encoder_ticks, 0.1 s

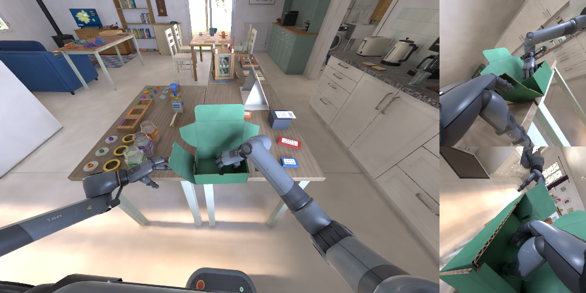R joints 28 19 -30 95 57 -73 -62, 565 -2 841, 28 8 -96, -13 99 4, 43, tips 18 20 123, 26 79 124, 6 81 124, -16 81 121. L joints -10 82 -33 108 7 31 52, 464 268 885, 31 -51 -80, -56 59 -59, 96, tips 17 13 122, 29 -103 125, 6 -107 124, -18 -107 121. Torso joints 664. Base. Head 4 45. Camera 127 7 1421, 70 5 -71, 7 -100 0
2367,2261,1701,3125,2696,1220,1340,43,18,20,123,26,79,124,6,81,124,-16,81,121,1936,2983,1670,3275,2133,2406,2635,96,17,13,122,29,-103,125,6,-107,124,-18,-107,121,664,0,0,2048,2093,2565

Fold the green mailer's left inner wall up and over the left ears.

2365,2259,1702,3099,2706,1229,1319,51,19,11,124,26,77,124,6,81,124,-15,81,121,2015,3026,1608,3332,2138,2337,2768,96,17,12,122,29,-107,124,6,-107,125,-18,-107,121,663,0,0,2048,2092,2565
